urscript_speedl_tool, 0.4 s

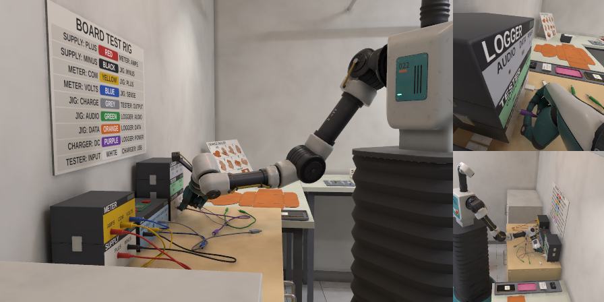R -151 298 1248, -51 86 11, 22 0 98, 1, tips 17 34 106, 19 55 108, 7 45 63, -10 43 56, -22 42 51. Base. Camera 1198, 0 8 100, 100 1 0

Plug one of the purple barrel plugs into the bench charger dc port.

speedl(in_tool([0.002, 0.001, 0.000, 0.00, -0.01, 0.00]), a=5)
rq_move(255)
set_thumb([0.002, 0.005, -0.001])
set_index([0.002, -0.007, -0.003])
set_middle([0.000, 0.000, 0.000])
set_ring([0.000, 0.000, 0.000])
set_little([0.000, 0.000, 0.000])
set_base([0.000, 0.000, 0.000])
